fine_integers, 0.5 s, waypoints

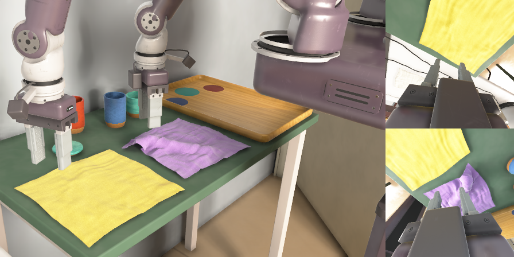R 412 140 110, 0 -1 -100, 92 -40 0, 46. L 409 399 104, 0 0 -100, -93 -36 1, 46. Base. Camera -194 759 480, 56 -72 -41, -77 -63 6
41157,13992,10976,26266,17177,-76,4621,40948,39883,10388,25847,-17753,-15,4578,0,0,0

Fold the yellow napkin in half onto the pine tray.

38555,19646,6134,22592,21887,-64,4621,39131,40786,6116,21814,-22566,-14,4578,-14,8,4
